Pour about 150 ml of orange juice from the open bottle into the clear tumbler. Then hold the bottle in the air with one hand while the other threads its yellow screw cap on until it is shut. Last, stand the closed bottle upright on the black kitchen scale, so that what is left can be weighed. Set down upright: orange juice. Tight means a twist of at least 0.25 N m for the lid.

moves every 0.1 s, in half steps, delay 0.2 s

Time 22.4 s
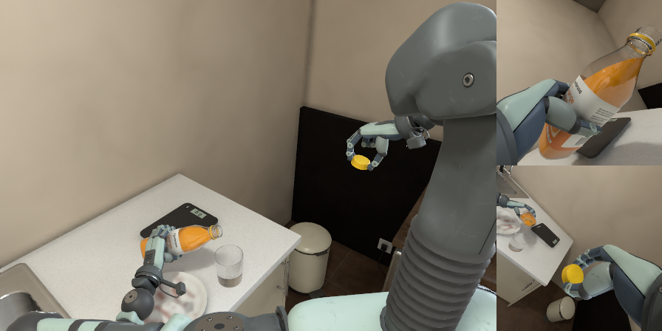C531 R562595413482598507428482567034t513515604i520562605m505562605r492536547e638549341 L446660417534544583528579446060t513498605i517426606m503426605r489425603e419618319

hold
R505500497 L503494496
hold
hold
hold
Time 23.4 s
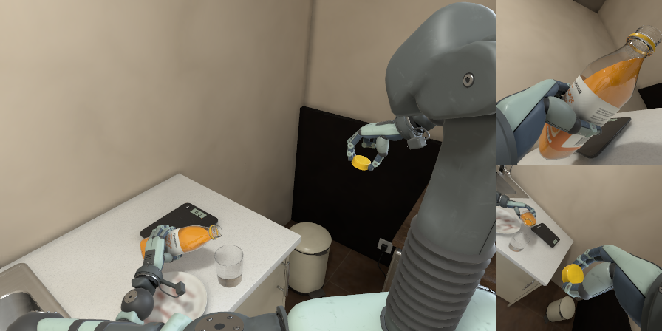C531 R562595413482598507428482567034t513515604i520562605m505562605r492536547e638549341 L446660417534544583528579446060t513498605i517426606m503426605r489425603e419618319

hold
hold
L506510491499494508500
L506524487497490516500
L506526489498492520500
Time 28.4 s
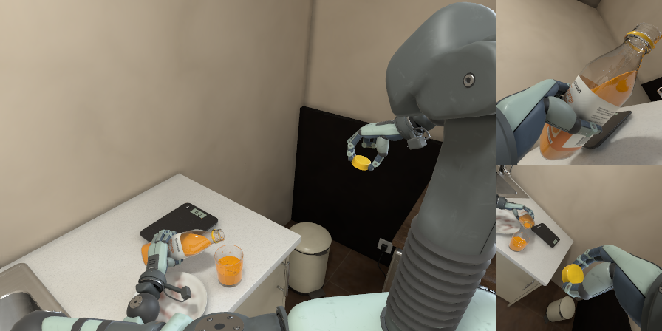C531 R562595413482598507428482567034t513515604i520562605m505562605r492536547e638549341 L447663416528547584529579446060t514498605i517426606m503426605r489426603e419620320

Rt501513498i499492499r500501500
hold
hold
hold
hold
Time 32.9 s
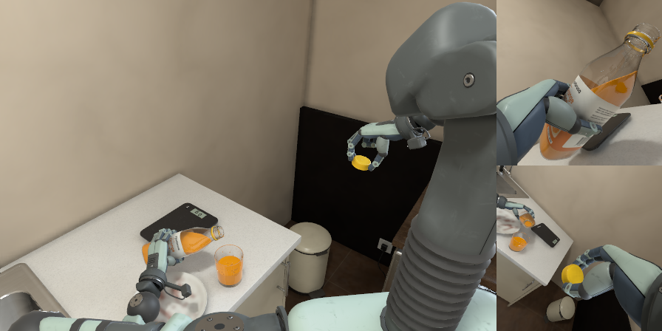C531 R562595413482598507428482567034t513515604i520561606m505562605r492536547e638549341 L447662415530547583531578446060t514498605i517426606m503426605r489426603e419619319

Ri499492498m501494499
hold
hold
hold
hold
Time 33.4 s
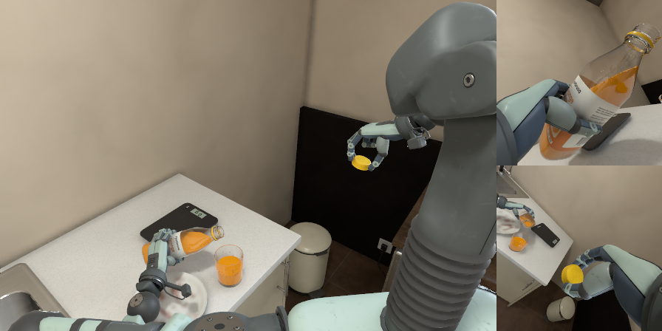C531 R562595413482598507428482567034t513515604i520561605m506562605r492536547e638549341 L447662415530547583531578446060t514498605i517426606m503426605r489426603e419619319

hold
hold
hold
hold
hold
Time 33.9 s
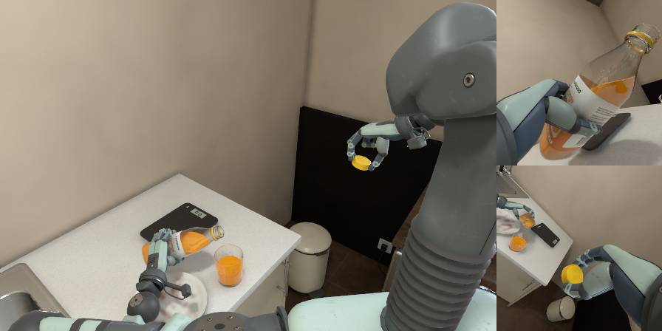C531 R562595413482598507428482567034t513515604i520561605m506562605r492536547e638549341 L447662415530547583531578446060t514498605i517426606m503426605r489426603e419619319

hold
hold
hold
hold
hold
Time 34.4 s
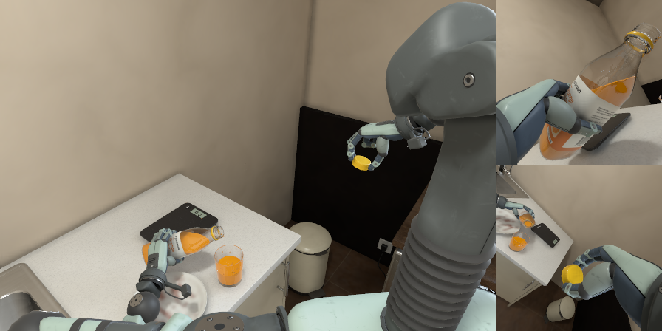C531 R562595413482598507428482567034t513515604i520561605m506562605r492536547e638549341 L447662415530547583531578446060t514498605i517426606m503426605r489426603e419619319

hold
hold
hold
hold
hold
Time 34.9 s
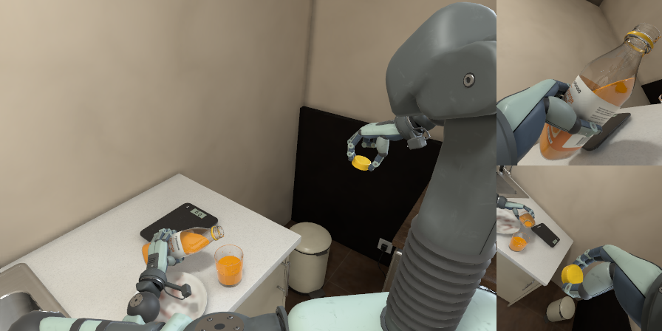C531 R562595413482598507428482567034t513515604i520561605m506562605r492536547e638549341 L447662415530547583531578446060t514498605i517426606m503426605r489426603e419619319

hold
hold
hold
hold
hold
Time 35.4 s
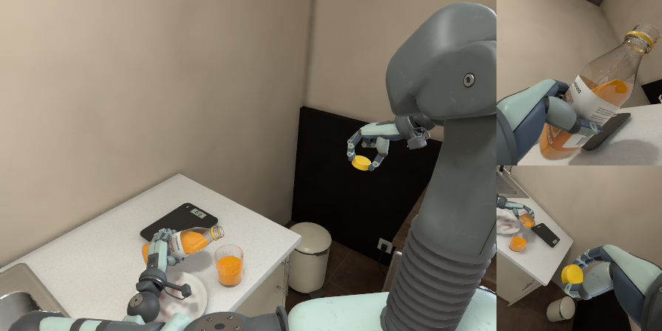C531 R562595413482598507428482567034t513515604i520561605m506562605r492536547e638549341 L447662415530547583531578446060t514498605i517426606m503426605r489426603e419619319

hold
hold
hold
Rt502514498m499494499
hold
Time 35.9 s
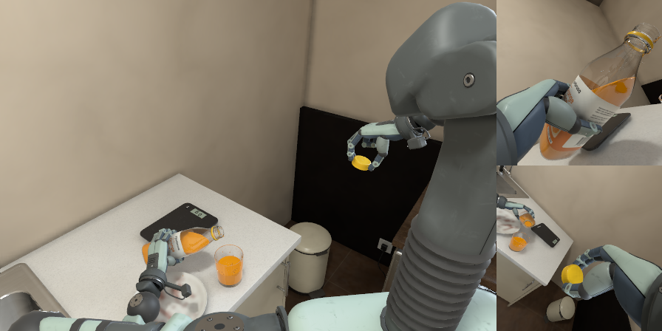C531 R562595413482598507428482567034t513515604i520561605m506562605r492536547e638549341 L447662415530547583531578446060t514498605i517426606m503426605r489426603e419619319

hold
hold
hold
hold
hold
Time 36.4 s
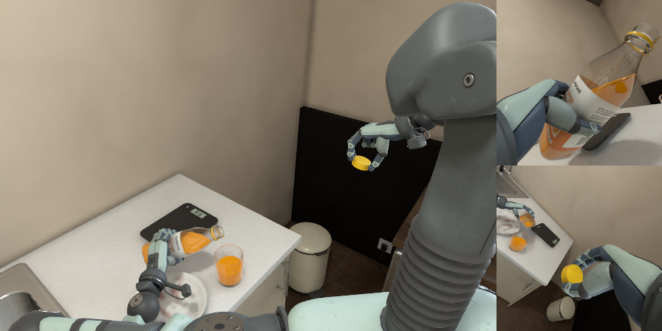C531 R562595413482598507428482567034t514515605i520561605m505561606r492536547e638549341 L447662415530547583531578446060t514498605i517426606m503426605r489426603e419619319

hold
hold
hold
hold
hold
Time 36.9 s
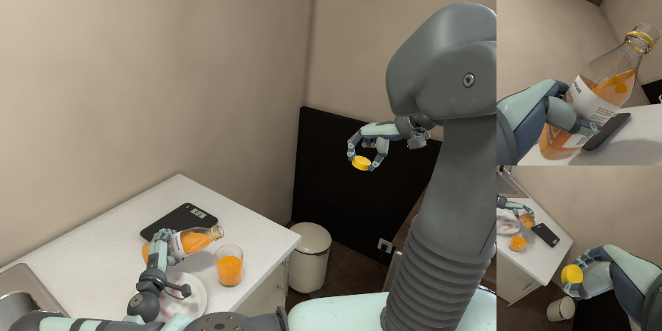C531 R562595413482598507428482567034t514515605i520561605m505561606r492536547e638549341 L447662415530547583531578446060t514498605i517426606m503426605r489426603e419619319

hold
hold
hold
Rt500514497i499493498
hold
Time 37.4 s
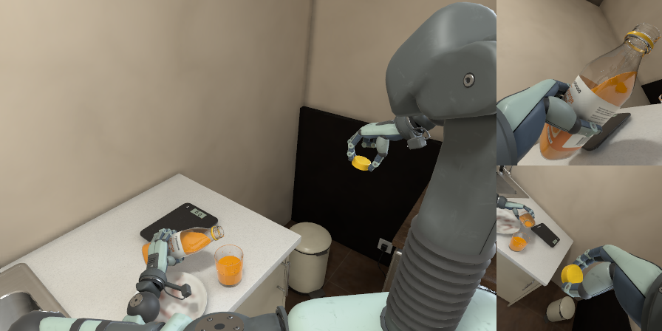C531 R562595413482598507428482567034t514515605i520561605m505561606r492536547e638549341 L447662415530547583531578446060t514498605i517426606m503426605r489426603e419619319

hold
hold
hold
hold
hold
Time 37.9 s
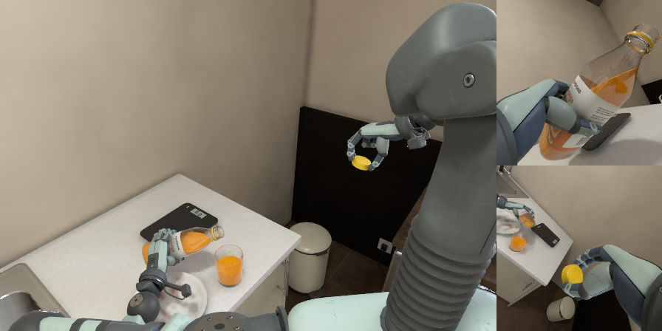C531 R562595413482598507428482567034t514515604i519561605m505562606r492536547e638549341 L447662415530547583531578446060t514498605i517426606m503426605r489426603e419619319

hold
hold
Rt499513498i499493499m501494498
hold
hold
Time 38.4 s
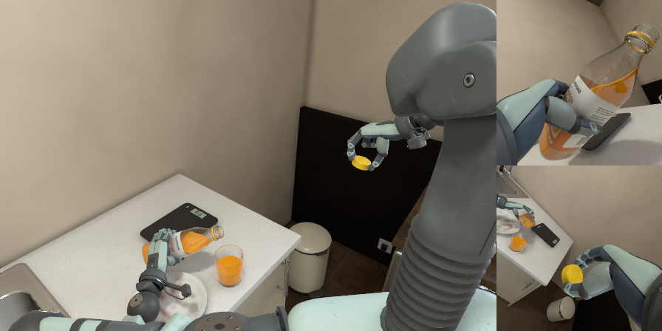C531 R562595413482598507428482567034t514515604i519561605m505562606r492536547e638549341 L447662415530547583531578446060t514498605i517426606m503426605r489426603e419619319

hold
hold
hold
hold
hold
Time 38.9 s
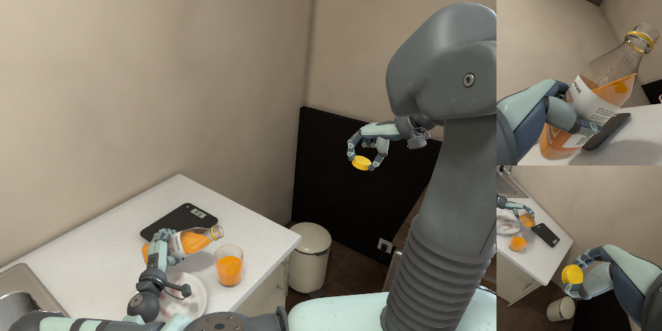C531 R562595413482598507428482567034t512514604i519561605m506562606r492536547e638549341 L447662415530547583531578446060t514498605i517426606m503426605r489426603e419619319

Rt502514498
hold
hold
hold
hold
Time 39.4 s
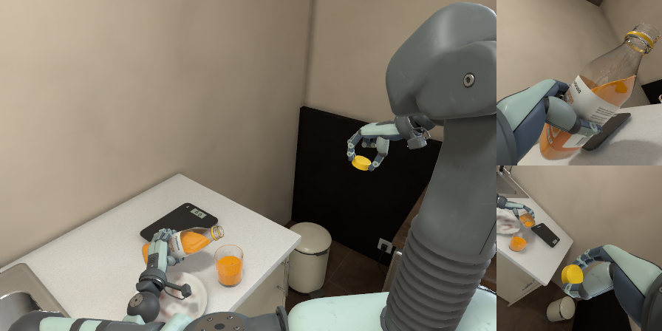C531 R562595413482598507428482567034t513514605i519561605m506562606r492536547e638549341 L447662415530547583531578446060t514498605i517426606m503426605r489426603e419619319

hold
L503492496501500496500
L503486496499500492500
L503478496499500484500
L503472496498500477500
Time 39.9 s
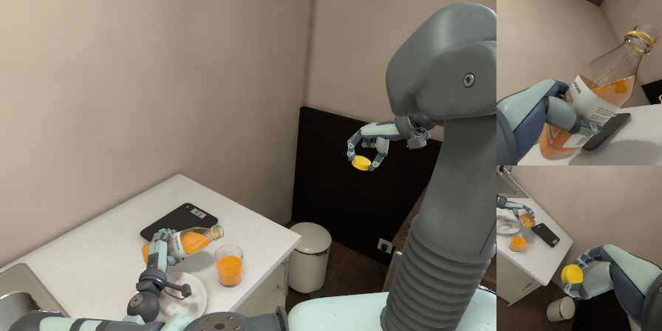C531 R562595413482598507428482567034t513515605i519561605m506562606r492536547e638549341 L447662415530546583532578446060t515498605i517426606m503426605r489426603e419619319

R503498494502496500500 L505466497500502469500
R503498494502490500500e506510511 L505460497498502465500
R503498492502482498500e509516518 L504454499497502463500
R503496492502476498500e507516520 L502450498497500463500
R504498491502470498500 L503446496497500463500
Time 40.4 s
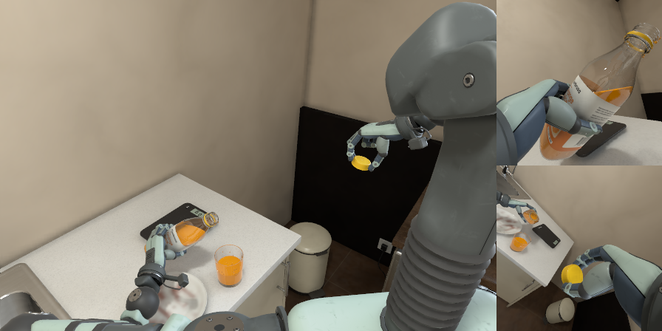C531 R562595413481598507426482565034t513515605i519561605m506562606r492536547e639550342 L448655415541539582548567444060t514498605i517426606m503426605r489426603e418616316

R502498490502464498500 L503446496496500465500
R502496488503462496500 L501442496496500465500
R500496488503462496500 L503444496497500463500
R500498488502462498500 L505446497496502465500
R500498488504460499500 L511452498494504466500
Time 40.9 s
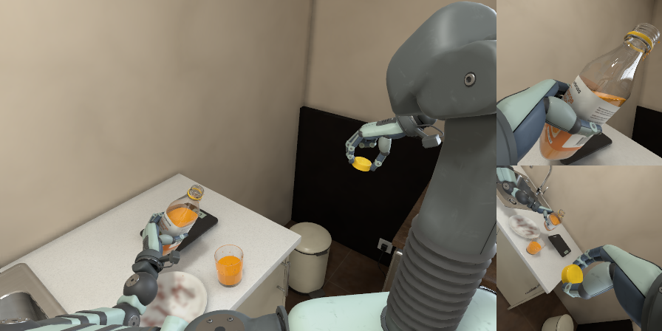C531 R562594411482598504411482541034t513515605i519561605m506562606r492536547e640553345 L448642415553526581567546442059t514498605i517426606m503426605r489426603e416611310

R502498490505460497500 L521460498493510470500
R502496490503462496500 L534472494495516473500
R502496488503462496500 L550486493494524479500
R500498488502462498500 L560496495495528483500
R500498488502462498500 L566502494495532485500
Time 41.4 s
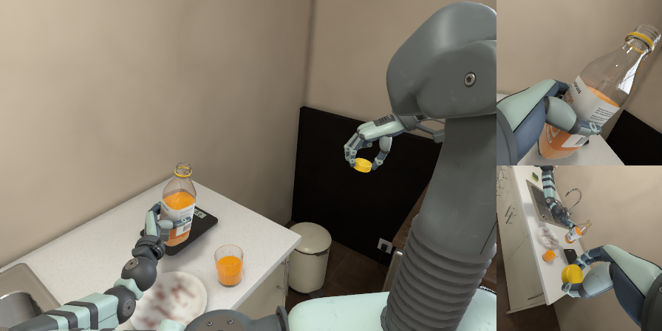C531 R561594409484599500402484507034t513515605i519561605m506562606r492536547e636553350 L452632415564513576573521435059t513498605i517426606m503426605r489425603e416608304

R502498490503462496500 L568506494495534485500
R502498490505462497500 L568506494494536487500t504456490m501515497
R500498488503462496500 L569504492496536489500
R500498488502462498500 L569502490498536491500
R500498488502460498500 L567500488499536496500e506510532
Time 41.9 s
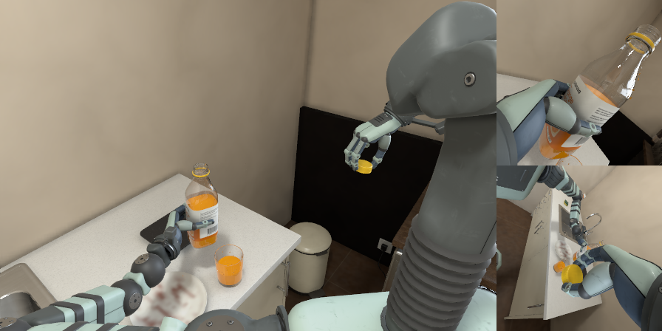C531 R561593407487599498405487473034t513515605i519561605m506562606r492536547e630552355 L469633414584505554553508416059t513498605i517426606m503426605r489425603e416608309

R502498488503462496500 L567498488498536498500
R500496488503462496500 L567498488500538500500
R500496488505462497500 L567494488500538500500
R500498488504462499500 L567496488500538500500
R500498488502462498500 L567496488500538500500
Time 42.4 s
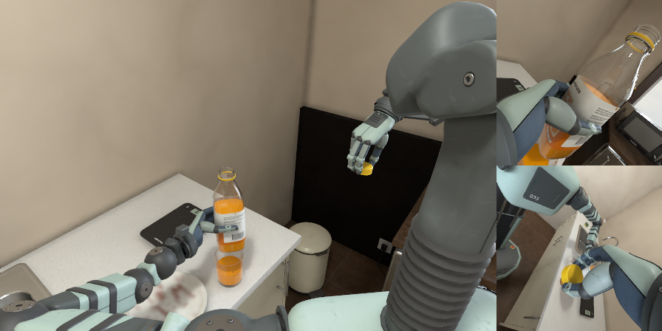C531 R560593404490599496420490441034t514515605i519561605m506562606r492536547e622552359 L487634410597502523523504403059t513498605i517426606m503426605r489425603e417610317

R500498488503460496500 L567496488500538500500
R502498488503460496500 L565496488500536500500t505456491i500524497
R501498486503462496500 L565496488502536500500
R501496486503462496500 L565496488502538500500
R500496488505462497500 L566496486500538500500
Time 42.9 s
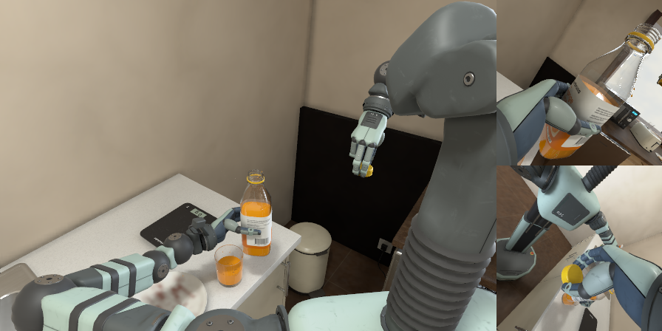C531 R560592402494600496445493417034t514515605i519561605m506562606r492536547e614551363 L504634407599502489489504401059t514498605i517426606m503426605r489425603e421611329

R500498488504462499500i500494499m499493498e464498506 L566502486500538500500
R500498488502462498500e466498506 L566508484500538500500
R501496486503462496500 L566514484500538500500
R500498488503462496500 L566516482500536500500
R494502489502466498500 L566520482500536500500
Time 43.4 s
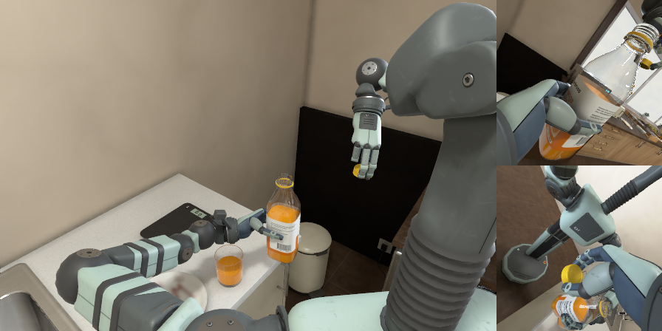C531 R559592400497600497477497403034t514515605i520561605m505562606r492536547e606550364 L520635403589502455455505411059t515498605i517426606m503426605r489425603e430612345

R486506487502472498500 L564522481500536500500
R474512487502482498500 L560522483502534500500
R463518489500488498500 L552518483502528500500
R455524490500494500500 L537512487500520502500
R451526491 L522506490500514502500
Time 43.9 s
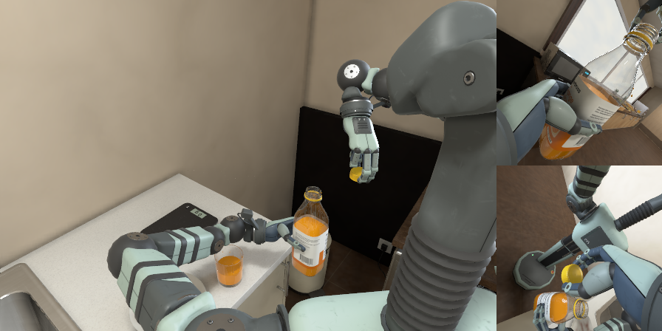C531 R556593398500600499504499400034t514515605i520561605m505562606r492536547e599550365 L536641398570502429429505430059t515498605i517426606m503426605r489425603e445617360

R453524489 L511500494
R459522490
R471514493
R483508495
R495504495
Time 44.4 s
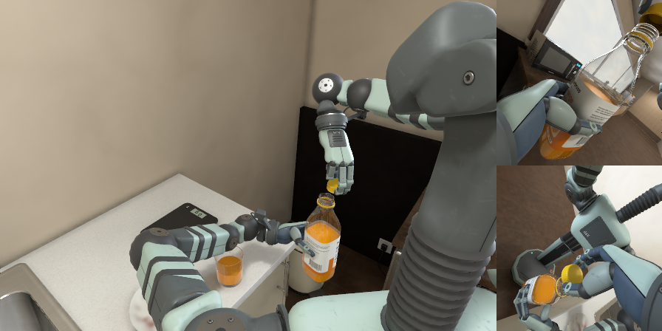C531 R544600396501600499507499400034t514515605i520561605m505562606r492536547e591552367 L541644396562502421421504438059t515498605i517426606m503426605r489425603e451618364

hold
hold
R503498496
hold
hold
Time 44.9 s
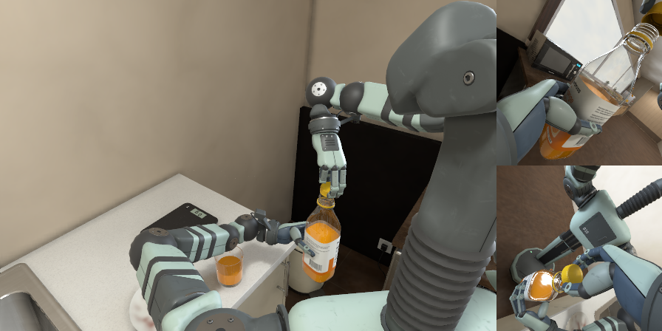C531 R541601396500600499507499400034t514515605i520561605m505562606r492536547e589553368 L541644396562502421421504438059t515498605i517426606m503426605r489425603e451618364

R501498496t500514498
R499498496
hold
hold
hold
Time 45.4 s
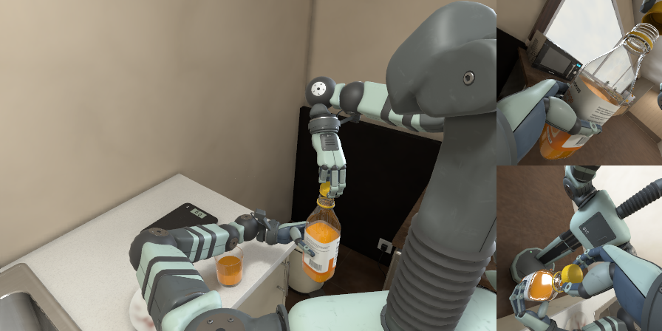C531 R541601396500600499507499400034t513515605i520561605m505562606r492536547e589553368 L541644396562502421421504438059t515498605i517426606m503426605r489425603e451618364

R502502498
R500504500
R498506502
R498506500
R500508498
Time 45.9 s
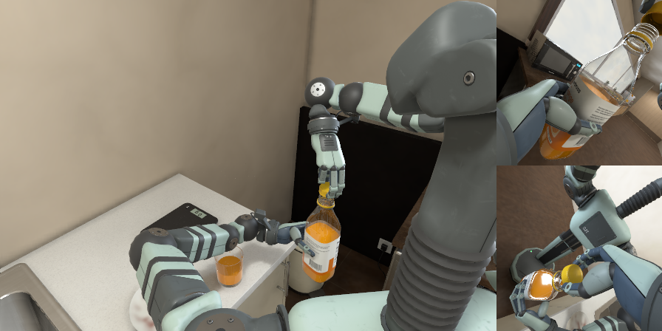C531 R541601396500600499507499400034t513515605i520561605m505562606r492536547e588554368 L541644396562502421421504438059t515498605i517426606m503426605r489425603e451618364

R503508496
R503508496
R503508496
R503508496
R503508496 L500496498
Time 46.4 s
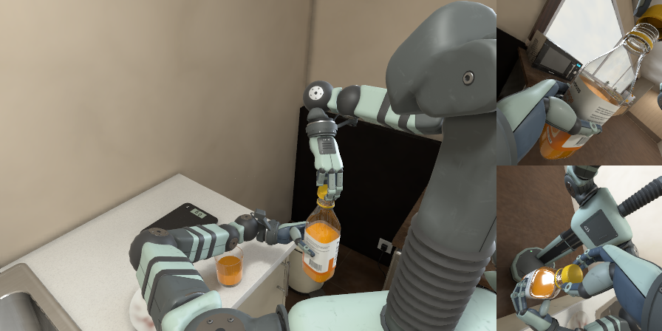C531 R540604397500600499507499400034t513515605i520561605m505562606r492536547e588554369 L541644396562502421421504438059t515498605i517426606m503426605r489425603e451618364

R501506496
R501506496
R503504496
R503504496
R503504496
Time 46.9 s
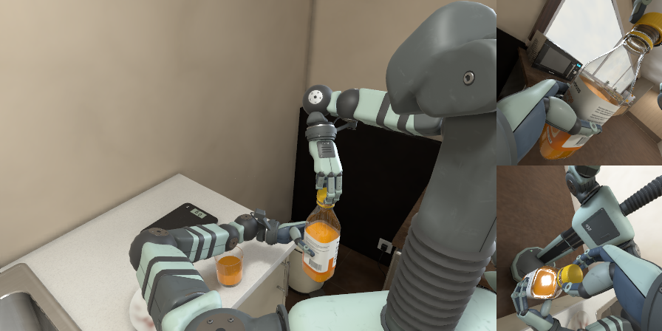C531 R540606397500600499507499400034t513515605i520561605m505562606r492536547e588555369 L541644396562502421421504438059t515498605i517426606m503426605r489425603e451618364

R503506496 Lt502456491r501506499
R503506496
R501506496
R501506496
R503498496
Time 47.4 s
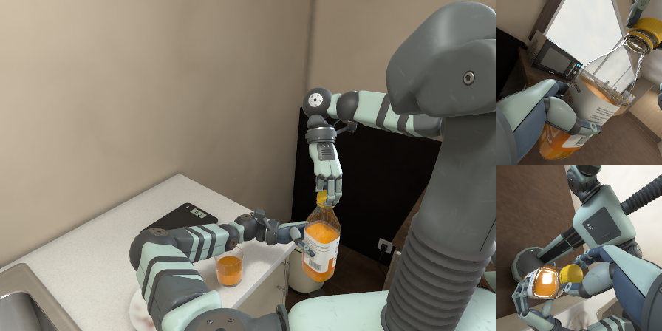C531 R540607397500600499507499400034t513515605i520561605m505562606r492536547e587555369 L541644396562502421421504438059t514498605i517426606m503426605r489425602e451618364

hold
hold
Lt505456491r501507500
hold
hold
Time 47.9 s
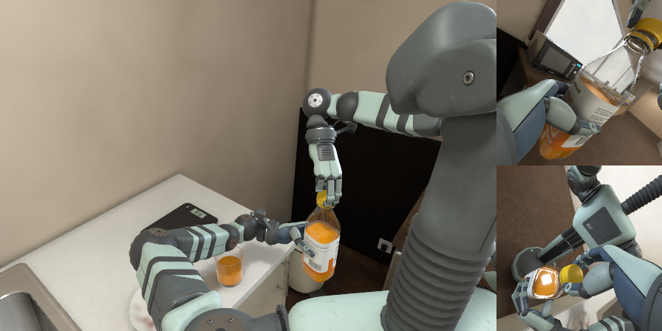C531 R540607397500600499507499400034t513515605i520561605m505561605r492536547e587555369 L541644396562502421421504438059t513498605i517426606m503426605r489425602e451618364

R501500496500522500500 L501496496500492500500
R501500494500546500500 L501496496500484500500
R501500494502574500500 L501496496502476500500
R501498494502596500500 L499496496502468502500
R503498494500606502500 L499496494500464502500
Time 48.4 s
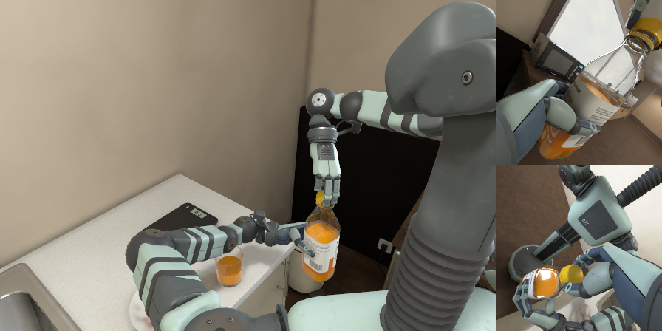C531 R540607397501600499491499400034t513515605i520561605m505562605r492536547e591554369 L541644396566502425425504434059t514498605i517426606m503426605r489425602e449618363

R501498494500606502500 L499496492500464502500
R499500496500606502500 L501498492500464500500
R498500498500608500500 L499496496500464500500
R498498498500608500500e559484454 L499496496500466500500
R498498498502608500500 L499496496502466502500
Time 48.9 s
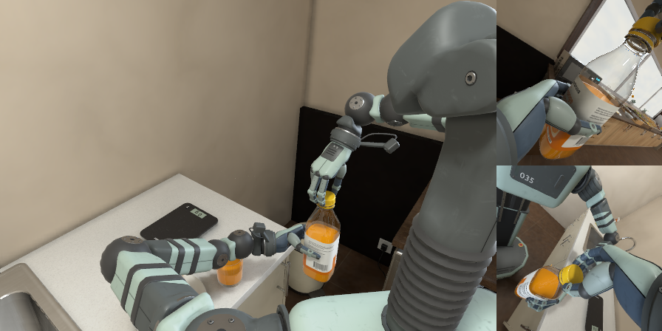C531 R540608396500600499416500446034t512515605i520561605m505562606r492536547e611548361 L541644397586502448448504414059t514498605i517426606m503426605r489425602e440617356

R498500498502606500500 L499498496502464502500
R496498497500606502500t503514497i498494499m501493497 L501496494500464500500
R496498499500608502500e475468459 L499496494500464500500
R498500500500608500500e463476481 L501496492500466500500
R498500500502608500500e446486504 L501498494500466500500
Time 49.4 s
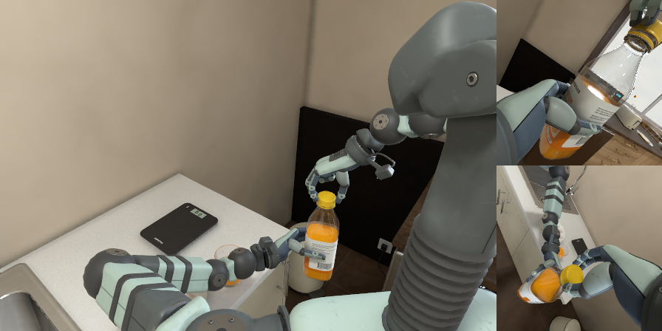C531 R540608396500600499408500539034t512515605i520561605m505562605r492536547e619542347 L541644397598503478478504403059t514498605i517426606m503426605r489425602e435619350

R498500502502600500500e429488511 L503496494500468500500
R498500500502564500500 L503496496500478500500
R498498498500526500500
hold
hold
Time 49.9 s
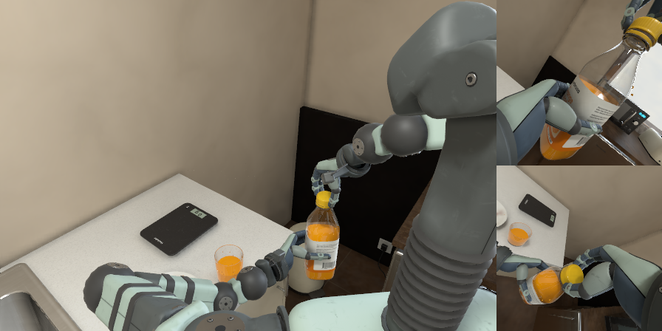C531 R539608397500600501468499595034t513515604i520561605m506562605r492536547e607537345 L541644397600502506506504400059t515498605i517426606m503426605r489426602e435625348

hold
hold
Rt503522495i498489498m500489497r500500501 Lt503459492i500522498m500514498r500506500
R501500496500502500500t504531490i498484496m499485495 Lt503462494i500520498m500513498
R501500496500512500500 L501498496500498502500t503463494i501519498m500512498r500505500
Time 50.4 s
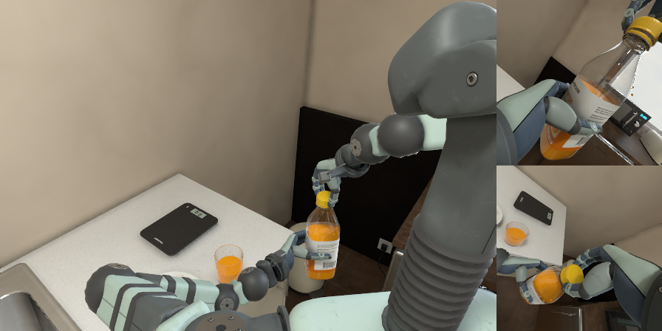C531 R540608397500600500470500596034t513515604i520561605m506562605r492536547e606537345 L541644397600502507507504400059t515498605i517426606m503426605r489426602e435625348

R503500496500522500500t504531490m500485495 L501498496500494502500t503465495i501518498
R501498496500528500500r500500499 Li501518499
R501498496502530500500e470502511 L501496496500494500500t503466496r500504500
R500498498502532500500 L502496498500492500500t502467496i500517499m501511498
R502500498500530500500e467506512
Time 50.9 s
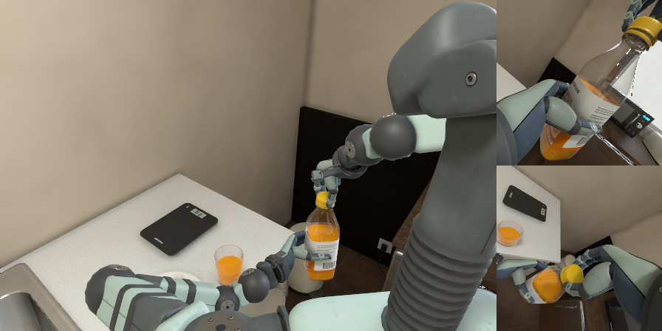C531 R540608397500600500483500599033t513516604i520561605m505561605r492536547e601536344 L541644397600502509509504400060t515498605i517426605m502426605r489425602e435626348

R502500498500530500500 L502496498500494500500
R503500496500530500500 L501496496500494502500
R503498496500530500500 L503496494500494500500
R503498494500530500500 L503496494500492500500
R503500496500530500500 L503496496500492500500
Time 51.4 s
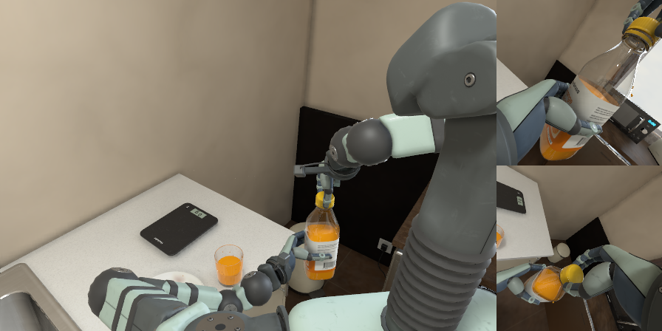C531 R539608397500600501511499599033t512516604i520561605m506562605r492536546e593536345 L541644398599503514514504401060t515498605i517425605m503425605r488425602e436628348

R504500499500530500500t508531489m499484494e461500491 L500496500502494502500
R504500499500524500500 L502496500502496500500
R503500496500516500500t511531489 L503496496500496500500t502468496r501504500
R503500494500512500500 L503496496500494500500
R503500496500512500500
